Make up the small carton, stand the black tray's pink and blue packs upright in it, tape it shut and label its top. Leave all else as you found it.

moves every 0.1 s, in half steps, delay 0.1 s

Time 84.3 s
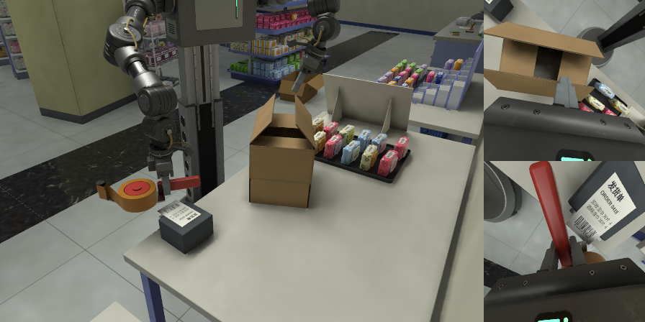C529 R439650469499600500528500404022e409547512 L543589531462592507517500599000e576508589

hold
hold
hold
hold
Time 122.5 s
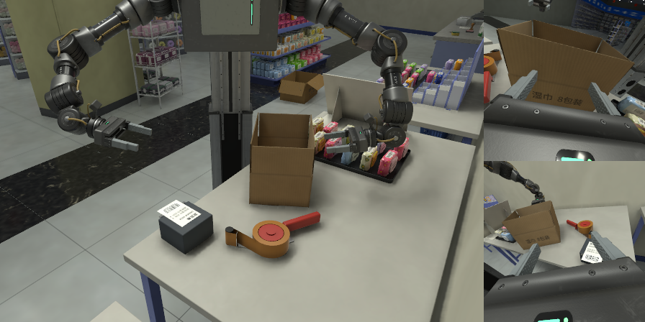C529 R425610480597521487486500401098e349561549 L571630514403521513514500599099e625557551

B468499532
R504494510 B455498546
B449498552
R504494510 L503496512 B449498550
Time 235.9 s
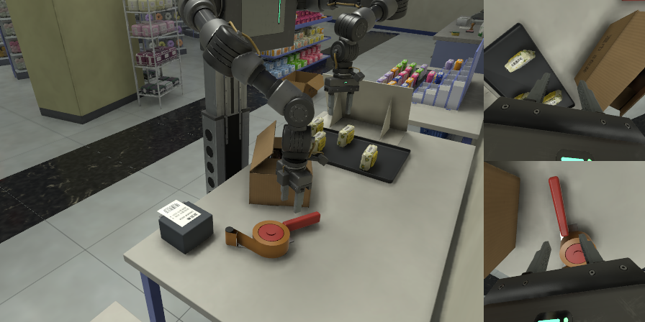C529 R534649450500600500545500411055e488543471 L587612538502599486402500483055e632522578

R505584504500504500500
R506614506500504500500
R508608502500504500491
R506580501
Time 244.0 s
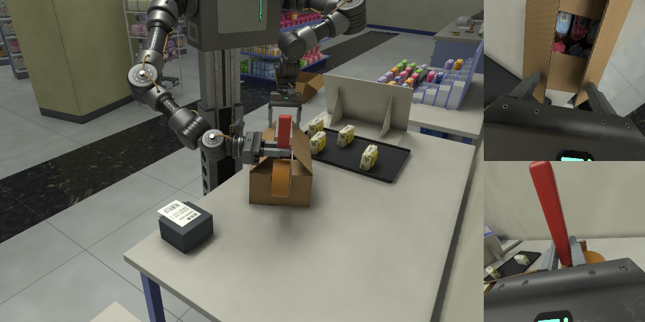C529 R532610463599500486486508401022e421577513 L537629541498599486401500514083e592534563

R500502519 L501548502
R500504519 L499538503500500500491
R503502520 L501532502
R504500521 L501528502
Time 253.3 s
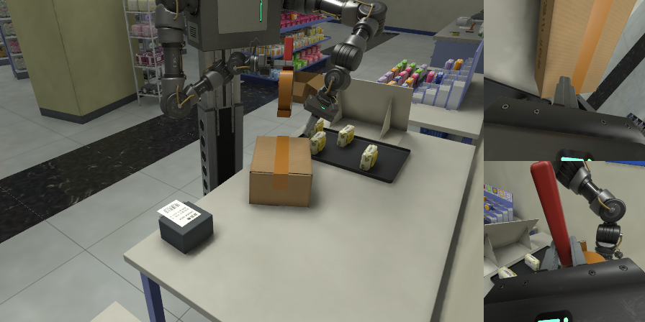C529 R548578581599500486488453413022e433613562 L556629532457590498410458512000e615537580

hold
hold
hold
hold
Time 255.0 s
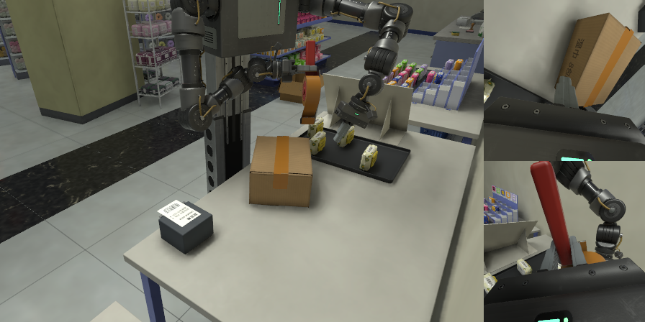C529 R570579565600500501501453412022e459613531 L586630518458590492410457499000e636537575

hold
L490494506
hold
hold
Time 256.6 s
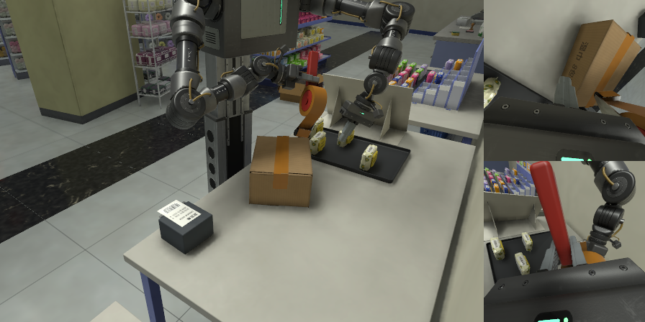C529 R564586546593529521533449421022e456588488 L586629518458591492409458498000e637537575

R465548378483492560500e514314397
R459548368486498558500e506342433
R456552360489504554500e500374458
R457558362490508548500
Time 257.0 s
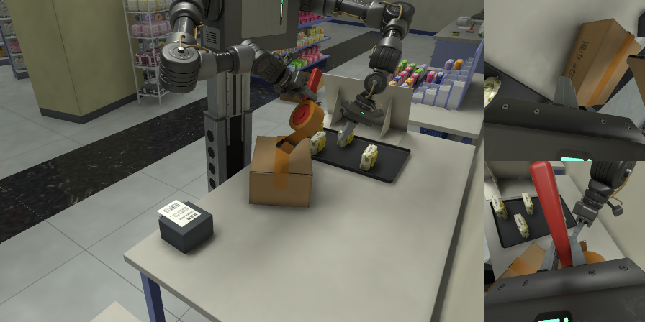C529 R556598519572566521557463427022e457547465 L586629519458590491409458498000e637537576

R459562368491510546500
R461568371492512545500
R463574375491514543500
R465578381493516542500
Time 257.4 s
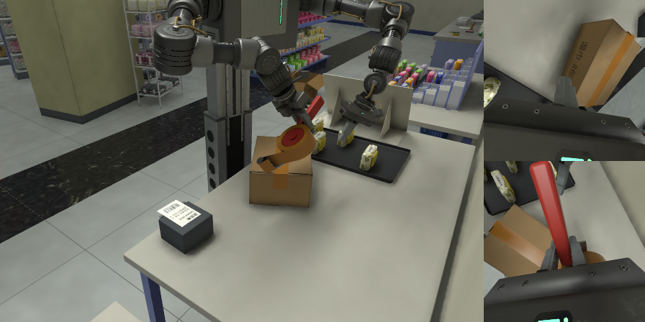C529 R549610497553584515560476424022e456540463 L586629519458591491409458498000e637537575

R465584385493518542500e544490499
R464588391492520540500
R463594394491522543500
R466600399491524543500
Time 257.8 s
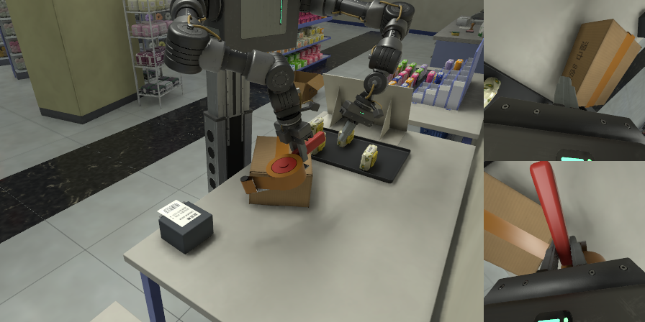C529 R543627474529595507556489418022e464539463 L586629519458591491409458498000e637537575

R470604408491526543500
R471610419491522536500
R475616429493516528500
R481624446493508516500
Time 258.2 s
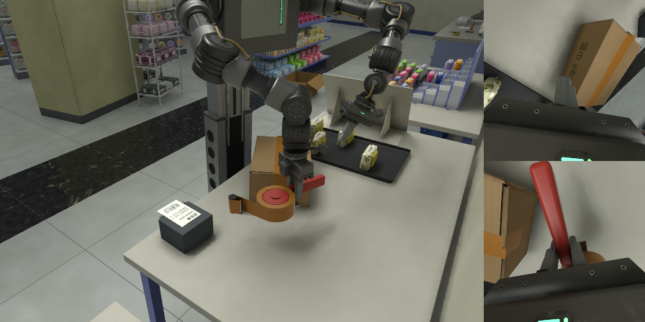C529 R537649457505600502544500410022e481547468 L586629519458590491409458498000e637537575

R488620465
R494596483
R499564494
R502538499
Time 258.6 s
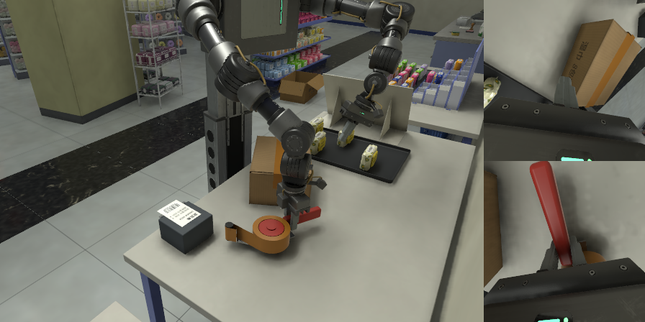C529 R535670450501600501542500409022e494562479 L586629519458591491409458498000e637537575

R500518500
hold
hold
hold
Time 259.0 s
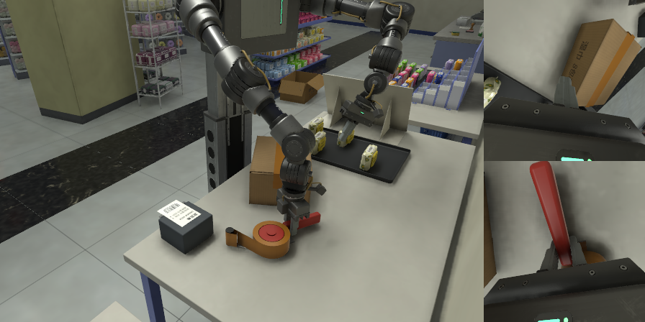C529 R535674450500600500542500409022e499567484 L586629519458590491409458498000e637537575

R500500500
R500502500500500500528
hold
hold
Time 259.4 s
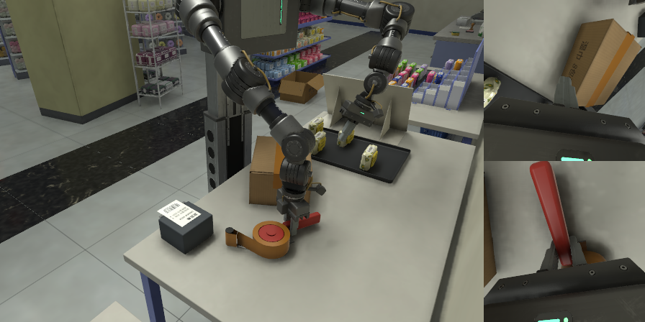C529 R535674450500600500542500409023e499567484 L586629519458590491409458498000e637537575

hold
hold
hold
R500494500
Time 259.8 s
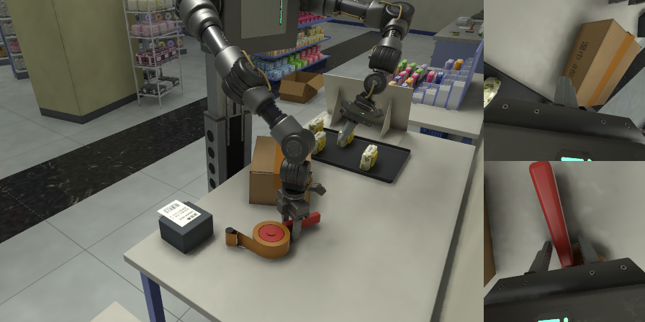C529 R535674450500600500542500409050e499567484 L586629519458590491409458498000e637537575

R498476501
R500448500
R499418498e454432441
R500398500
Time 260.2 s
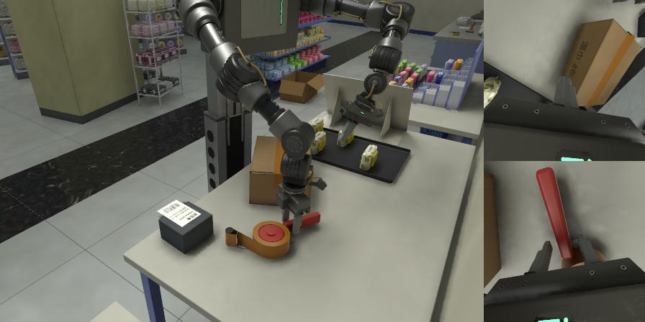C529 R535668450500600500542499409050e495563480 L586629519458590491409458498000e637537575

R498394501501500502500
R501412502
R501450502
hold
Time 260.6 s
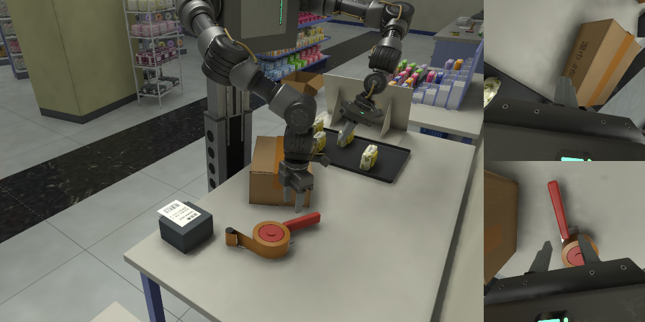C529 R535649450500600499542499409050e487549470 L586629519458590491409458498000e637537575

hold
hold
hold
hold
B500500498
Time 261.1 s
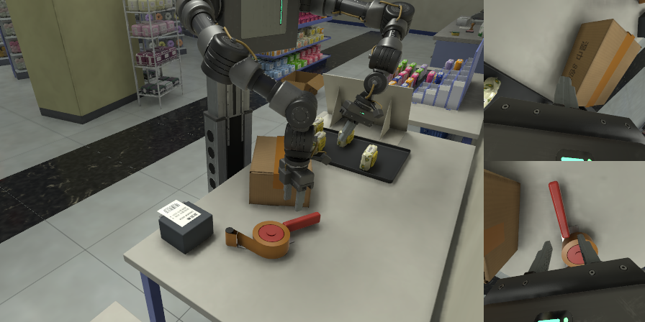C529 R535648450500600500542500409050e487548470 L586629519458590491409458498000e637537575

B499500490
B497500476
R494500499 B495500461
L492498498 B494500448
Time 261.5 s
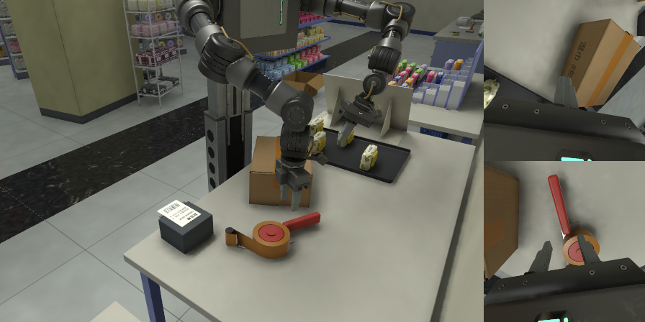C529 R528648450499600500537500407050e477548472 L582629516458590493409458502000e634537568

B493500438
R496498500 B492501431
L500500500 B491501426
B491501426
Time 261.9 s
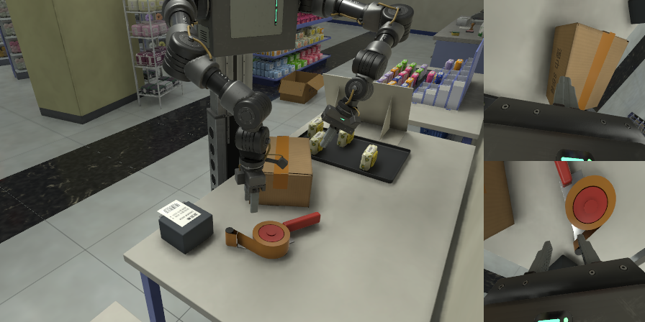C529 R495648450500600500519500402050e448548482 L560629504457590501411458519000e622537544

B491501427
B491501429
B492500437
B493500446
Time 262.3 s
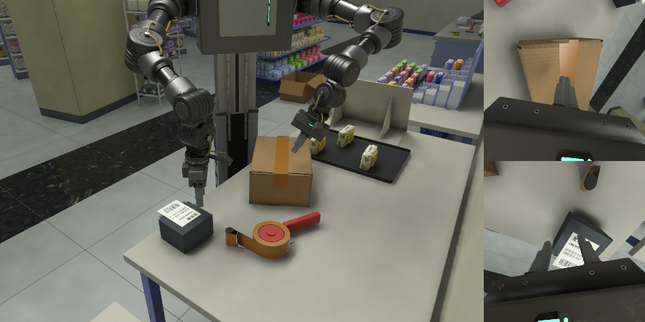C529 R463648457500600500500500400050e427547495 L538629498458590509417458536000e608537528

B495500457
R504500500 L504500500 B497500470
L504500500 B499500485
R506500499 L507500500
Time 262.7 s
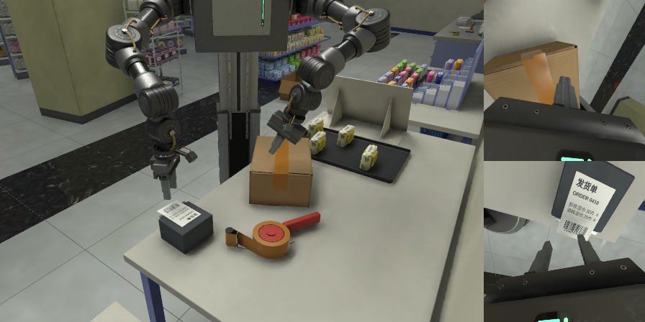C529 R442648465500600500487500401050e411548507 L521629496460591515422458547000e595537516

hold
L503500501
hold
R497500499
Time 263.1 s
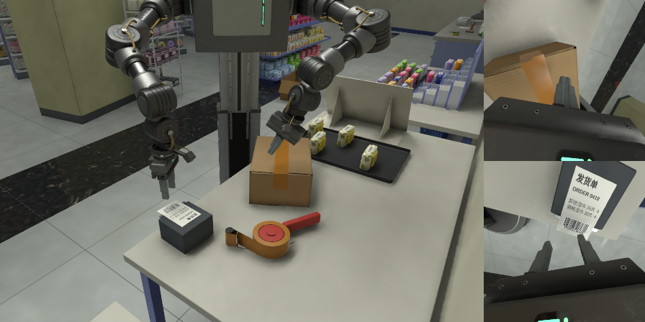C529 R442648465500600500486500401050e411548508 L521629495460590515422458547000e595537516

hold
hold
hold
R511502510498482492540 L506484499485518514540
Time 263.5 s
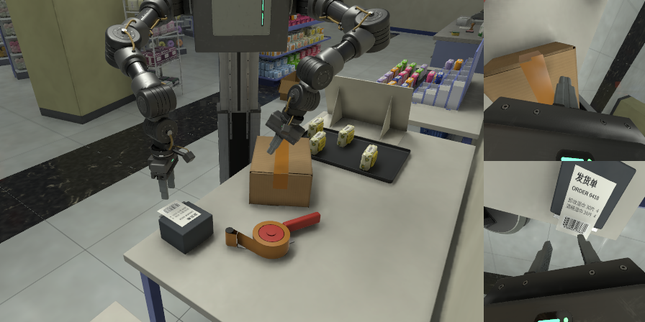C529 R441648465500600500486500401050e411548508 L521629495460590515422458547000e595537516

R520504521494462483540 L514470496472536527540
R524504528491452477540 L530470496463548535540
R528504527489450478540 L544482494463550535540
R528504527489450478530 L556496492462548533540
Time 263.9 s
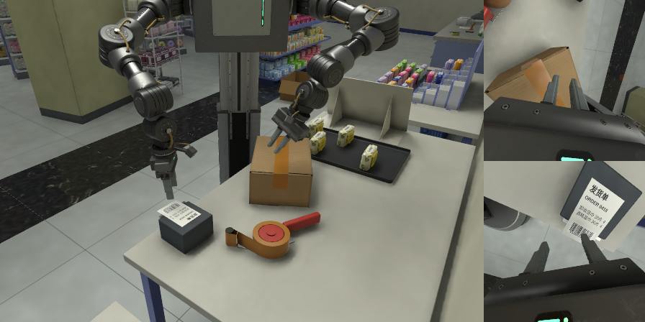C529 R444649468509600498507497400069e404548510 L524625495450586510440457568029e604536520

R528506527490452480500 L560504487461548531540
R526506526490452480500 L562510486459548530540
R527506528487452480500 L562512486459548530527e537508529
R525504529486452481500 L562512486457546529500e528506523
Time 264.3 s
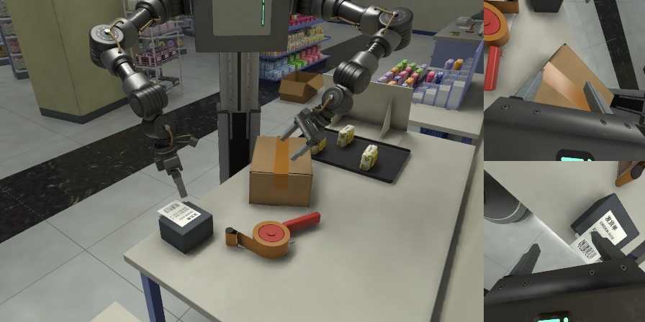C529 R451650474526597496542485411099e395549514 L537625492434574508481473594094e618538529

R526504531486452481500 L563514487456546527500
R529504532484452482500 L561516488454546524500
R529506532482452483500 L560518487454546524500
R529506532481452484500e486504508 L556518489451546523500
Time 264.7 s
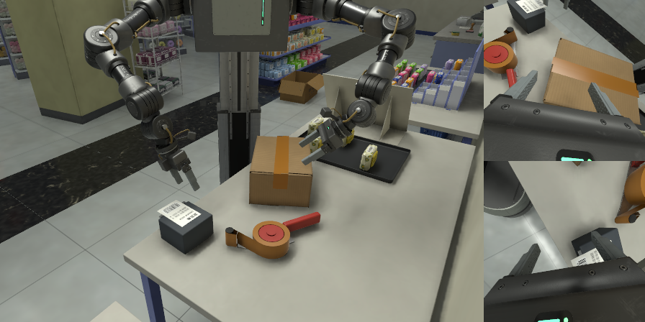C529 R455651480538593497564472428099e392550516 L548628490425565509511499599099e621540531

R526506531481454484500e490502506 L553518491450544521500
R526504531478454483500 L551520495449542520500
R527504533476454484500 L546520498449542520500
R527504533474456485500 L542520500449540520500
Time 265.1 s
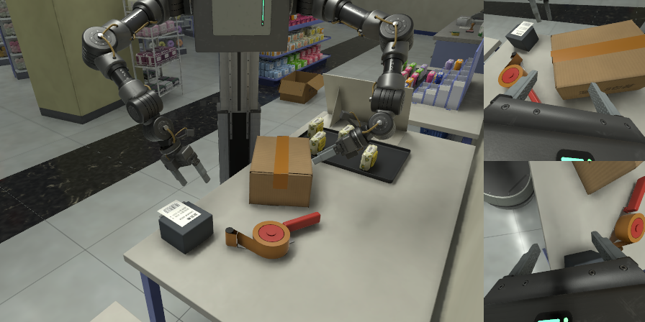C529 R461652486549587499579455457099e389551517 L559632488419557513538535586099e620544532

R528506534474456485500 L539520502446540519500
R528506534472458485500 L535520504445538517500
R528506534470458486500 L530522507443538518500
R527504533467460485500 L525520510443536518500
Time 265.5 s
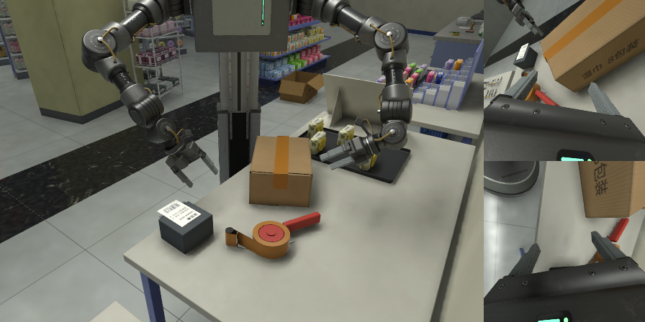C529 R467653494559581499581441496099e387554519 L568636488415551516552571548099e617552532

R529504532466460486500 L523522514442534517500
R529506532463464485500 L518520515442532517500
R529506532463464485500 L515520517442532517500
R529506532461466486500 L510520520440530518500
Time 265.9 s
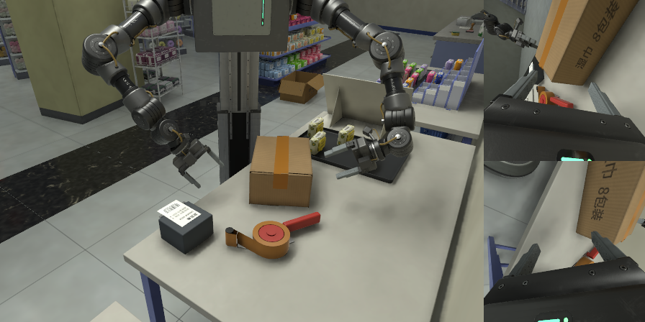C529 R473655500567574497571437532099e387558522 L572640491414547517549587504099e616559535

R530504533460466485500e501520509 L507520524439530516500
R529504532459470483500 L506520525439528516500
R529504532457470484500 L504520526438528517500
R529504529457474484500e496544528 L501520528439526519500
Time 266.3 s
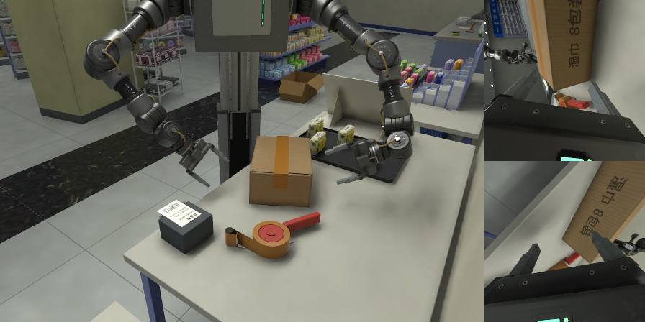C529 R479655506575565494554444563099e387563524 L574644496412545516535584458099e617565539

R530504531456474482500e497546533 L496520528439526519500
R528506530454476482500 L496520528438526517500
R527504528454476482500 L494520529438524517500
R527506528454478482500 L494520529439524519500
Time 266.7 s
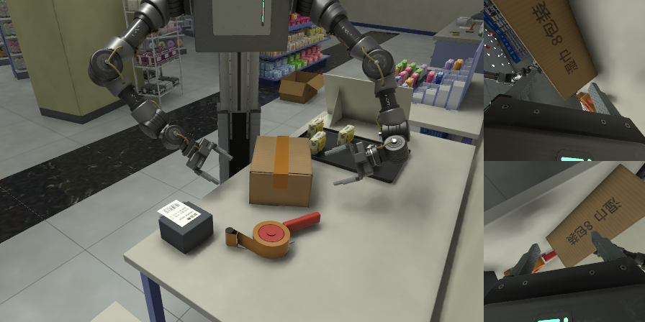C529 R485656512584553490535462586099e387572530 L573648501410540514515560421099e615573544

R528504527454480482500 L494520529439524519500
R533506531455482481500 L494520529437524520500
R536510532461486482500 L493522530439522519500
R544518537470490486500 L492540540451518516500
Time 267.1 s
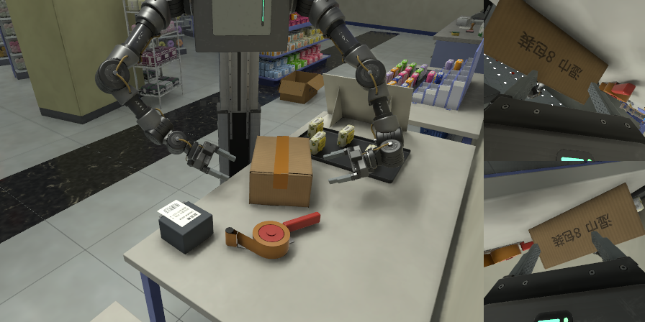C529 R490657517591540488520485597099e390578533 L573652506407535513497526404099e612581549

R550522540478492490500 L493556546467512511500
R541520529 L492548537483506506500
R524514513496498498500 L493528519
hold
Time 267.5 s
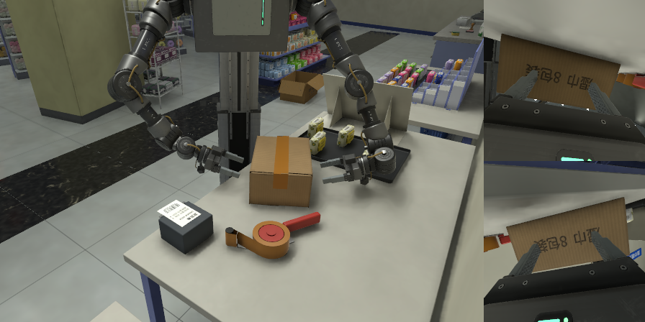C529 R499661524594531487513500599099e397587538 L571661514406530513487500401099e605591555

R500504500500500500500
L499500498
hold
hold
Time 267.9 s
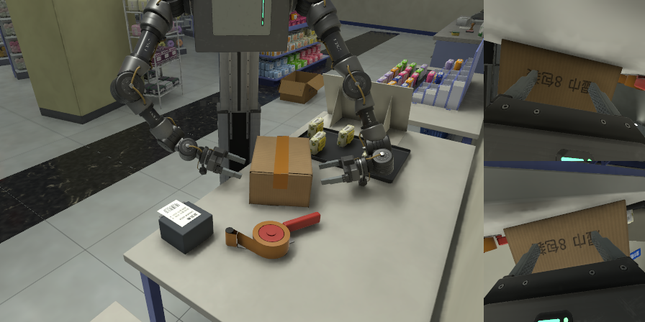C529 R500662524594531487513500599099e398588538 L570662515406531513487500401099e604592555

R525500499 L470500504
R547500497 L442500509
R549498496 L442498512
R530500496 L466498507
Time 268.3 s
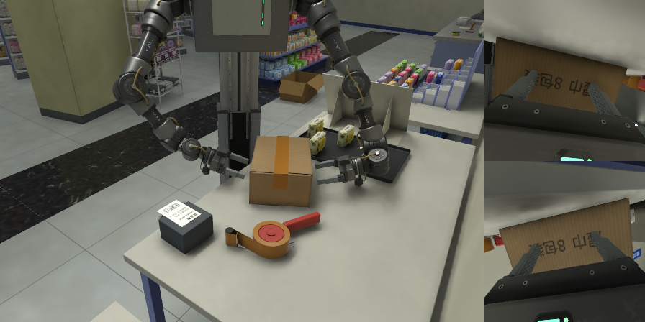C529 R504662524594531487513500599099e401589538 L565662515406531513486500401099e604592555

R517500497 L483498503
R511498498 L488498503
R507486500499500498500 L488488503501500502500
R507476500500500496500 L488480503500500504500
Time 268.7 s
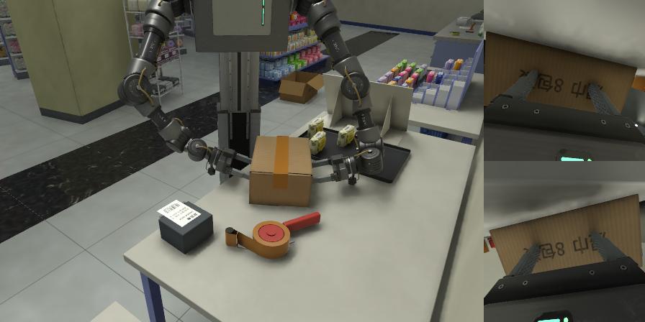C529 R508662523594531487513500599099e404590537 L561662516406531513487500401099e603592555

R507480500 L487484501
hold
L488498500
R507496500
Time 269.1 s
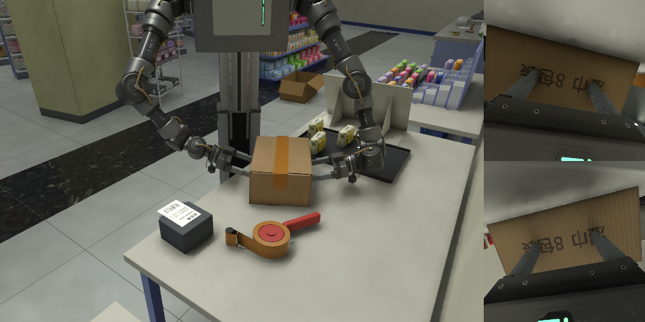C529 R508659523595530487513500599099e403589536 L561659516405530513487500401099e605591555

hold
R509496499 L487498501
R513498499 L482500502
R516500499 L480500503
R516498499
R516488499500500496500 L478494502502500503500
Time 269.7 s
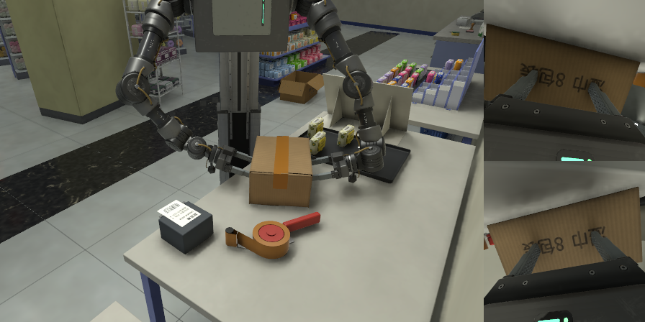C529 R508660523594530487513500599099e403589537 L561659516405530513487500401099e605591555

R516474499498500492500e506498491 L479482501502500508500
R518470498499500491500 L479478501501500509500
L482482502
R519482500499500494500 L480492503500500504500
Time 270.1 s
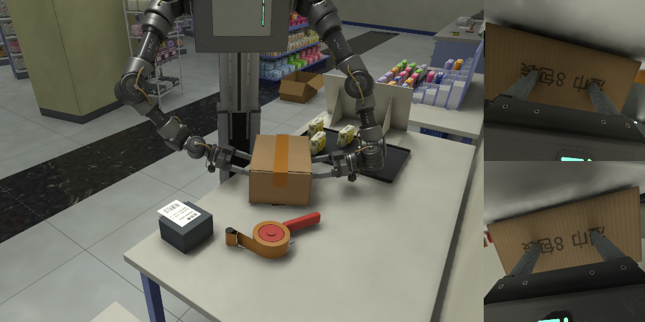C529 R508658523595528487514500599099e402588536 L561657516405527513487500401099e606590554

hold
hold
L482496502
R520472497499500491500 L480484503502500508500
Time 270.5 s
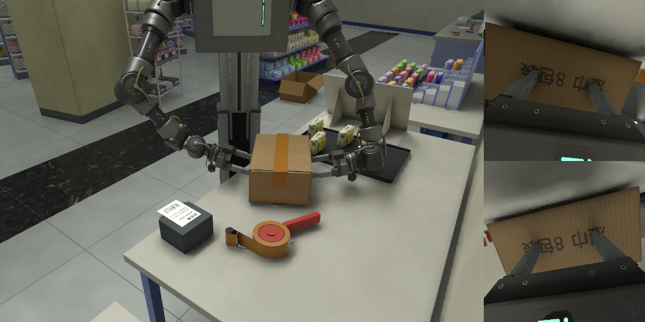C529 R508658523595528487514500599099e402588536 L561656516405527513487500401099e607590554

R522440498503502477500 L479450504510498520500
R525416499510502466500 L476426503518496526500
R525414499520504464500 L476424503527496525500
R522426498526506470500 L475438501533496520500
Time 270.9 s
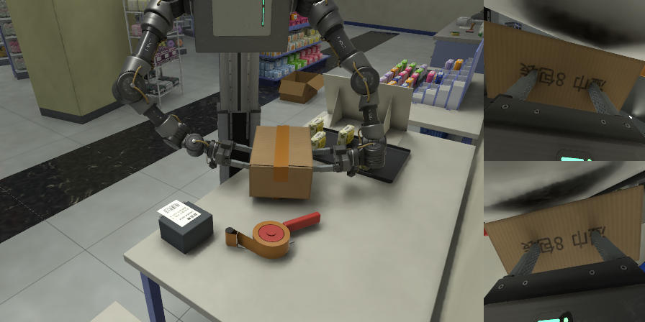C529 R508649523598516488513493599099e400588537 L560647517402516514487508401099e611587554

R522436498531506474500 L475450501537496515500
R523444495536506478500 L477456500538496512500
R523452495536506482500 L478464502539496506500
R522458498538506486500 L479470504539496502500
